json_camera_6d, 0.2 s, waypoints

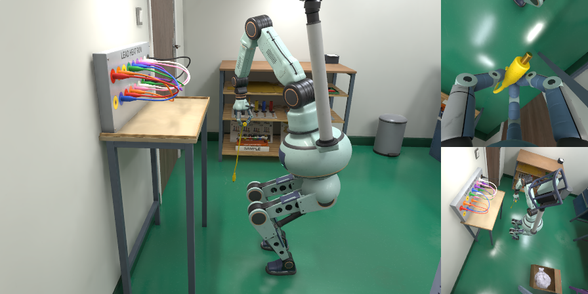R 126 -131 1948, 8 94 32, -99 10 -7, 12, tips 0 -23 144, 7 7 141, -8 4 141. Base. Camera 1245, 1 -93 -36
{"arm": {"position": [0.126, -0.131, 1.948], "rotation": [0.096, 0.312, -0.945, -0.992, 0.103, -0.067], "gripper": 0.012, "thumb": [0.000, -0.023, 0.144], "index": [0.007, 0.007, 0.141], "middle": [-0.008, 0.004, 0.141]}, "base": [0.000, 0.000, 0.000]}

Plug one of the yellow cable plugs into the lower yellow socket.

{"arm": {"position": [0.127, -0.149, 1.941], "rotation": [0.096, 0.313, -0.945, -0.992, 0.104, -0.067], "gripper": 0.000, "thumb": [0.000, 0.004, 0.129], "index": [0.009, -0.011, 0.136], "middle": [-0.007, -0.009, 0.135]}, "base": [0.000, 0.000, 0.000]}
